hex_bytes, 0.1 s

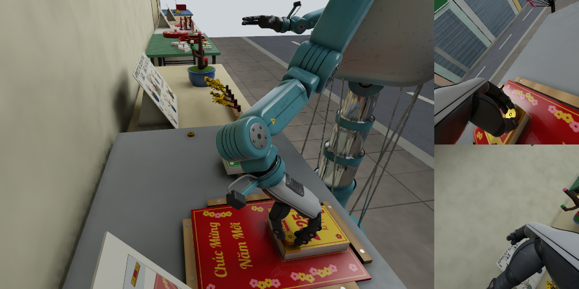R 165 119 1139, -60 -3 -80, -80 -1 60, 96, tips 15 -12 123, 21 106 124, 4 106 125. L 143 401 305, 0 100 0, -99 0 17, 16, tips 16 -30 124, 24 -61 125, 7 -63 125. Base. Camera 459, 0 54 84, 100 0 0

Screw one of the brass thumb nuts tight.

8008008008008008000008008008008008008008008008008028017FC8007FFA91FBB800800800800800800800800800800800800
